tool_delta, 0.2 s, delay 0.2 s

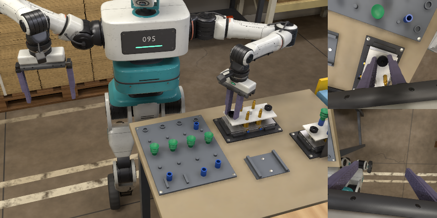R -354 736 949, 0 100 0, -99 0 -17, 128. L 270 915 1084, 0 100 0, -69 0 72, 29. Base. Camera 991, 1 64 77, 100 -1 0

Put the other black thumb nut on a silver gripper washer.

R500500500 L497499500500500604472
